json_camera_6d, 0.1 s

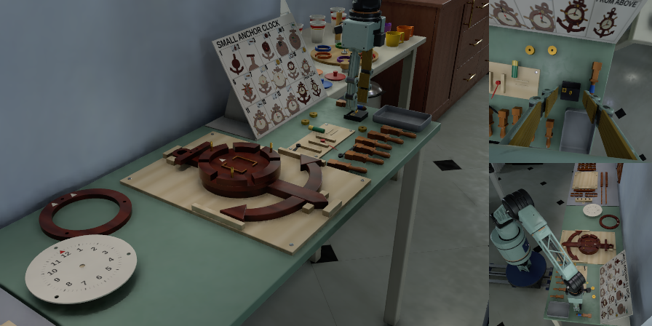R 343 -197 1669, 1 89 45, 58 -37 72, 68. Base. Camera 657, -1 -89 -46
{"arm": {"position": [0.343, -0.197, 1.669], "rotation": [-0.813, -0.258, 0.521, 0.582, -0.372, 0.723], "gripper": 0.068}, "base": [0.000, 0.000, 0.000]}

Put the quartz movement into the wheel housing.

{"arm": {"position": [0.342, -0.195, 1.669], "rotation": [-0.817, -0.260, 0.515, 0.577, -0.385, 0.721], "gripper": 0.068}, "base": [0.000, 0.000, 0.000]}
